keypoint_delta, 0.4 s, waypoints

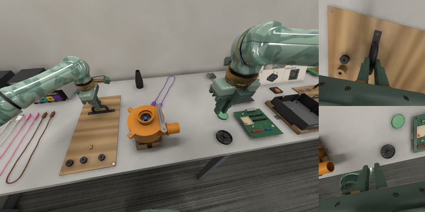R 210 310 262, 2 100 0, 99 -2 17, 14. L -303 438 394, 0 100 0, 16 0 -99, 13. Base. Head 0 48. Camera 1291, 0 74 67, 100 0 0

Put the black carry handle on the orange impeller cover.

L514464490503499507499499494 B500500500
